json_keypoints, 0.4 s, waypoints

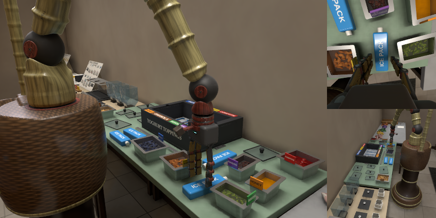R 357 -434 60, 0 0 -100, -14 -99 0, 61. Base. Camera -120 -944 491, 53 80 -29, 83 -56 -3
{"arm": {"points": [357.1, -434.2, 179.8, 362.4, -393.9, 59.9, 351.4, -473.7, 59.6]}, "base": [0.0, 0.0, 0.000]}

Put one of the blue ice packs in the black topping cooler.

{"arm": {"points": [358.3, -435.0, 150.8, 363.6, -394.7, 31.0, 352.6, -474.5, 30.7]}}
